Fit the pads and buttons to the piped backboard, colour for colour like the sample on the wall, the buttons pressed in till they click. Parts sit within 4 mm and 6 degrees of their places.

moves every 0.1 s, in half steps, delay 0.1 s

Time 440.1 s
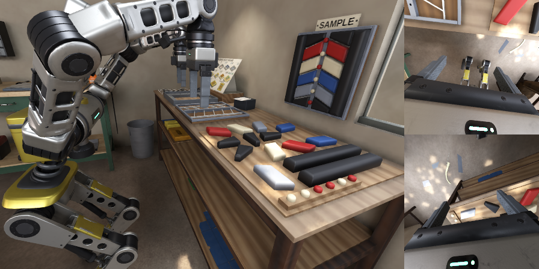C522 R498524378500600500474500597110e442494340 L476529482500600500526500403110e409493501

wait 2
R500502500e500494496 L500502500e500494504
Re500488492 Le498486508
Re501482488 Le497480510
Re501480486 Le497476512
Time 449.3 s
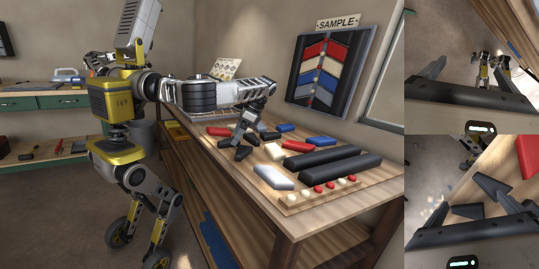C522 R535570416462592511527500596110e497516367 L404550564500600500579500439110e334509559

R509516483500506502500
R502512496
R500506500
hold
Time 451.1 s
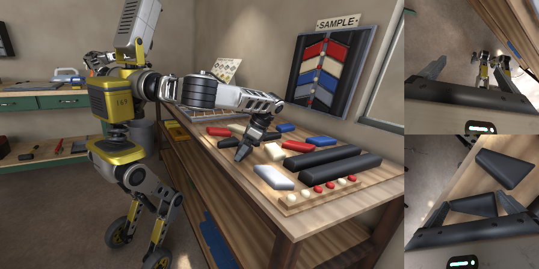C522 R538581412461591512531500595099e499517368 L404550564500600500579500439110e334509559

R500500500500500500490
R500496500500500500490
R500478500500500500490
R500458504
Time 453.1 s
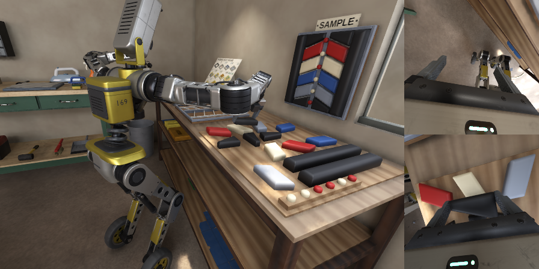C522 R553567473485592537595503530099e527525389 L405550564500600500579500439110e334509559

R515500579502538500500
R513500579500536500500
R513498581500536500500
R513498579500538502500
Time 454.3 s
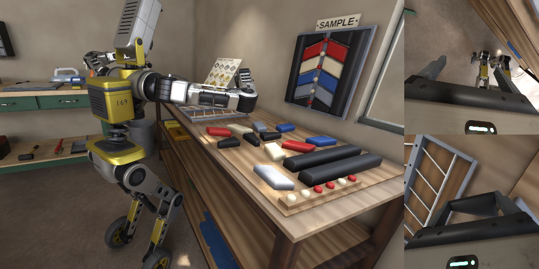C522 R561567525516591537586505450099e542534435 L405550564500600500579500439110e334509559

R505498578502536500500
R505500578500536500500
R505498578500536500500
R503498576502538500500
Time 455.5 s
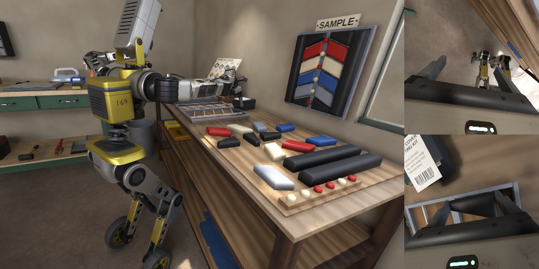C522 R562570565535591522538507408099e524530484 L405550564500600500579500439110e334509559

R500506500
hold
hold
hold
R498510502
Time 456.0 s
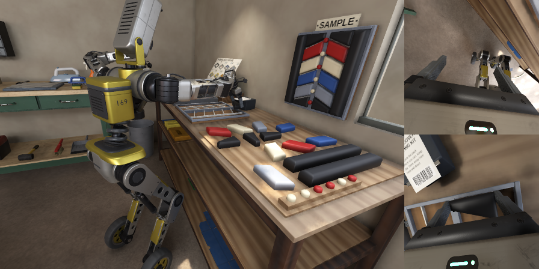C522 R562571565535591522538507408099e524530484 L404550564500600500579500439110e334509559

R496522502
R496530502
R500528500
R500524498
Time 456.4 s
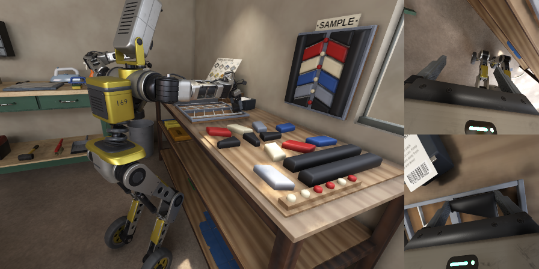C522 R562575565535591522538507408099e524533484 L404550564500600500579500439110e334509559

R500518500
R500510500
R500506500498500500500
hold
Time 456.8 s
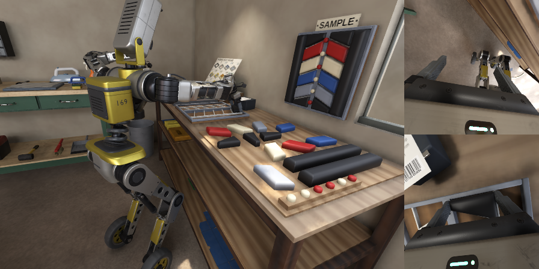C522 R562578565535591522538508408099e524534483 L404550564500600500579500439110e334509559

hold
R500502500498500500511
R500500500
R502498498
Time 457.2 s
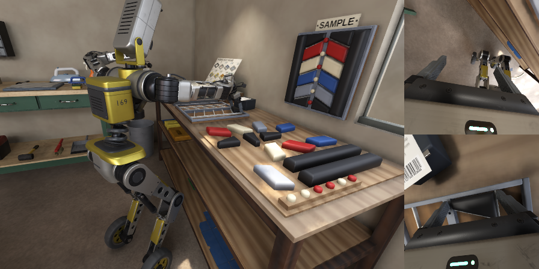C522 R562578565535591521538507408110e524534484 L404550564500600500579500439110e334509559

R500492498
R500474498
R503456490
R511458459498500506500
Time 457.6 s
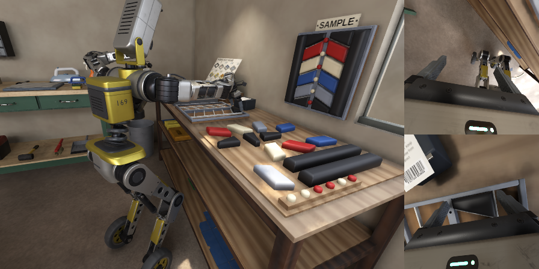C522 R562573564535591521538507408110e525531483 L404550564500600500579500439110e334509559

R519470425493500510500
R524486405491500513500
R522498397491500515500
R525504391491500515500
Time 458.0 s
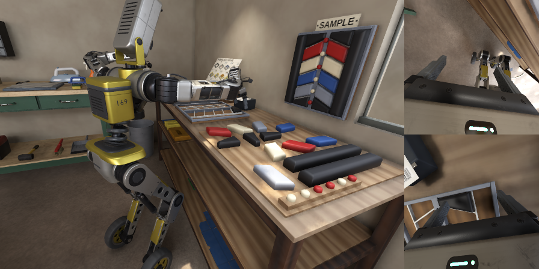C522 R566569546527595517538505408110e535531468 L404550564500600500579500439110e334509559

R525506389491500515500
R525506391489500515500
R525506391489498515500
R525506391491498515500
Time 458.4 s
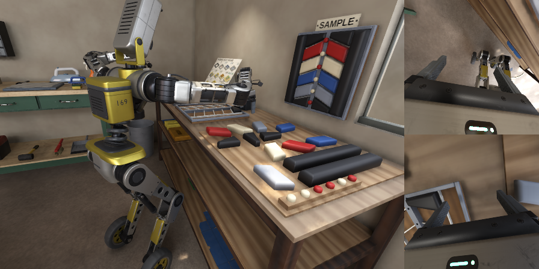C522 R572570519515598509538503408110e541533450 L404550564500600500579500439110e334509559

R525504391491500515500
R523502391489500515500
R522504395489500513500
R522506405491500511500
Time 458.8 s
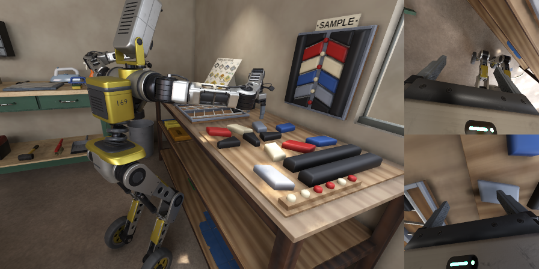C522 R577571496505600503538501407110e542533434 L404550564500600500579500439110e334509559

R519508421493500512500
R511514447496500508500
R506518472498500504500
R503514490
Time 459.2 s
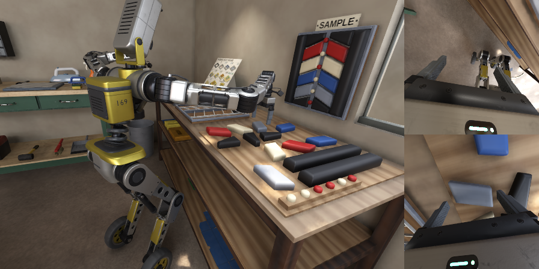C522 R579574486500600500538500408110e542533426 L404550564500600500579500439110e334509559

hold
R500502500
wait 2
R496508504
R494516504
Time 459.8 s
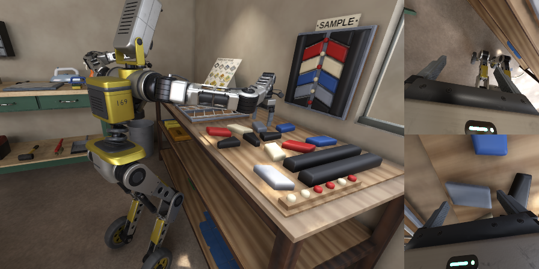C522 R579574486500600500538500407110e542533426 L404550564500600500579500439110e334509559

R496518502
R498516500
R500518500
R500524500
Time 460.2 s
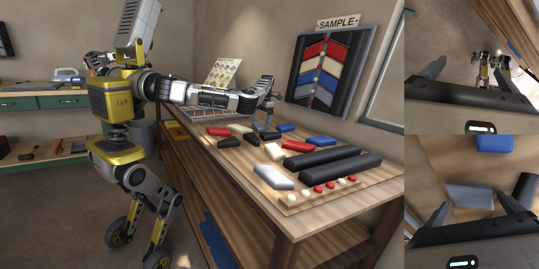C522 R579579486500600500538500407110e542535425 L404550564500600500579500439110e334509559

R500520500
R500512500
hold
hold
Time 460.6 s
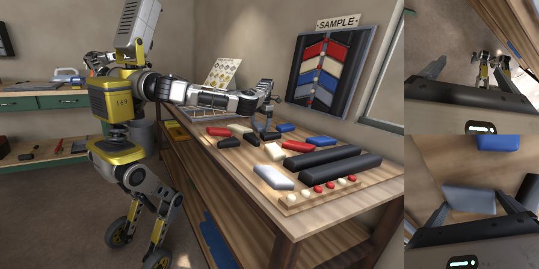C522 R579582486500600500538500407110e541536425 L404550564500600500579500439110e334509559

hold
R500500500500500500460
R500500500500500500460
R500500500500500500460
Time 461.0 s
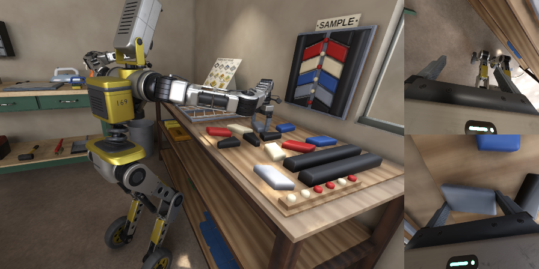C522 R579582486500600500538500407099e541536425 L404550564500600500579500439110e334509559

R500500500500500500490
R500488500500500500490
R500468500500500500490
R490450507
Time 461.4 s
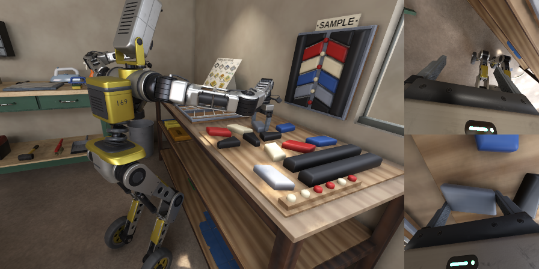C522 R579579486500600500538500407099e542535425 L405550564500600500579500439110e334509559

R471440518
R450450533
R429470546502500502500
R417488555
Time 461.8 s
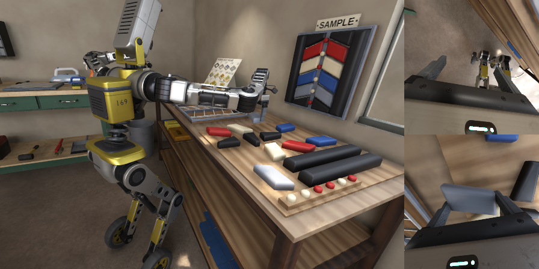C522 R568569493500600501538501407099e542533428 L404550564500600500579500439110e334509559

R412496557
R412498557502500502500e502498534
R413500555e500502534
R413498555504498502500e499500544
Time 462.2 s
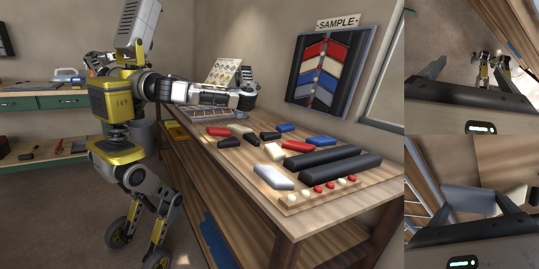C522 R549568505500600502538502407099e542533435 L404550564500600500579500439110e334509559

R412500557e499490546
R414500557502500502500e497488550
R412496557502500502500e493500558
R412498557e488504565
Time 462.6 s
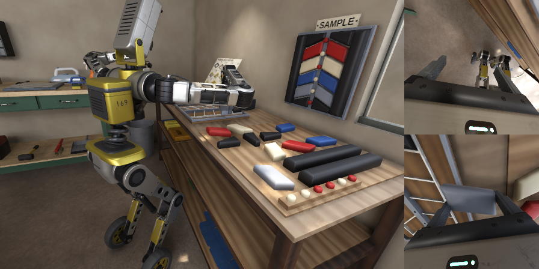C522 R528568519498600504538504408099e541532447 L405550564500600500579500439110e334509559

R413500555502500502500e486500563
R414498557504500502500e484488561
R414498557e480482563
R419500553e476486563
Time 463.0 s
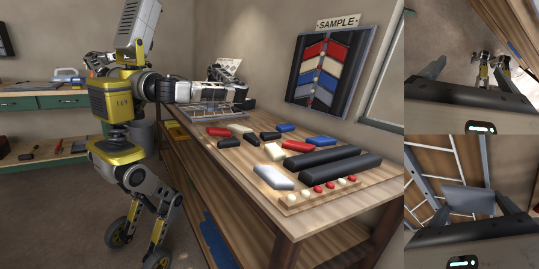C522 R509567531497600505538506408099e538530462 L405550564500600500579500439110e334509559

R425504548502500500500
R442510537
R464518524502500502500
R483520511
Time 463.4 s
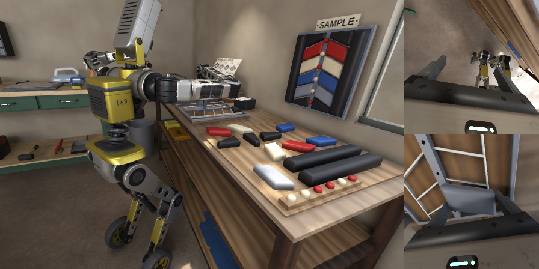C522 R499570538497600506538507408099e533530472 L404550564500600500579500439110e334509559

R494514504
hold
hold
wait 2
R502508500502500498500
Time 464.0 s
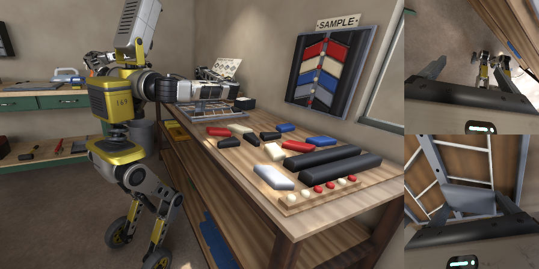C522 R498572539497600507538507408099e532531472 L404550564500600500579500439110e334509559

R502518502
R502526502
R502530502
R500526500
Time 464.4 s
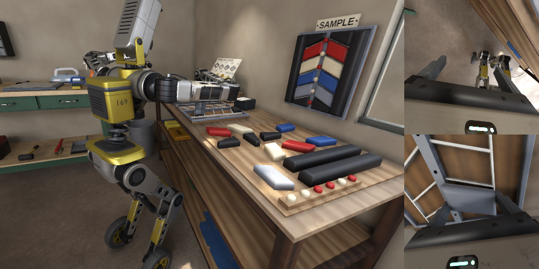C522 R498577539497600507538508408099e532534472 L404550564500600500579500439110e334509559

R500518500
hold
R500504500
hold
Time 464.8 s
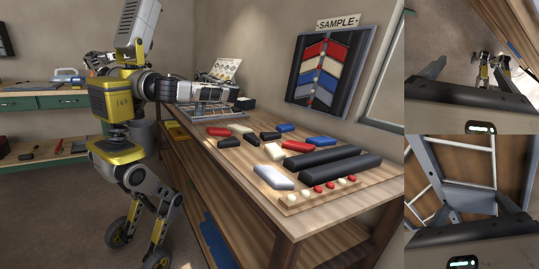C522 R498579539497600507538508408099e532535472 L404550564500600500579500439110e334509559

hold
R500502500500500500511
R500500500
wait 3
R500498500
R500492500
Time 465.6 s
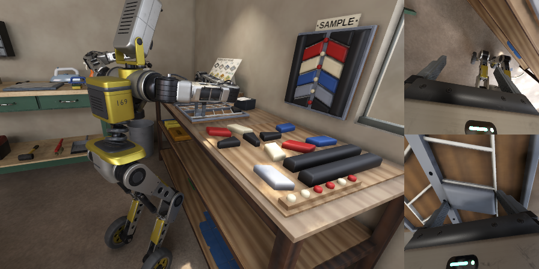C522 R498579539498600507538507408110e532535472 L404550564500600500579500439110e334509559

R502474498
R504458492
R520456469
R536464442498500500500
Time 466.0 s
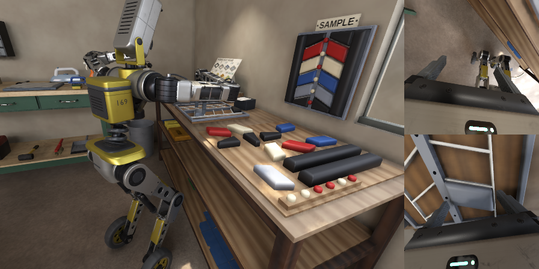C522 R500572536498600507538508408110e534531469 L404550564500600500579500439110e334509559

R549480423
R553494415
R555500411498500500500
R555502411
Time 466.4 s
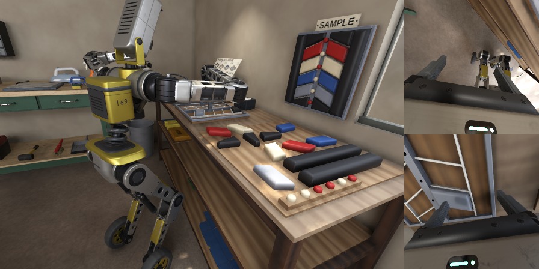C522 R511569518498600507538507408110e541531450 L405550564500600500579500439110e334509559

R555502411496500500500
R555502411
R555500411
R553500411498500498500
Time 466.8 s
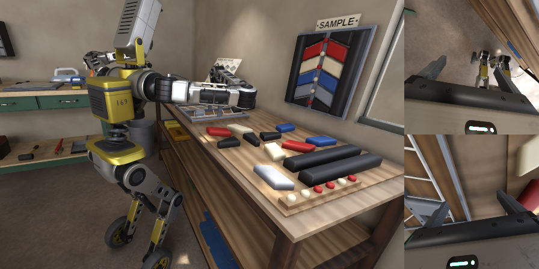C522 R522569501498600505538506408110e542531428 L404550564500600500579500439110e334509559

R555502411
R555502411498500500500
R555500411496500500500
R555500411
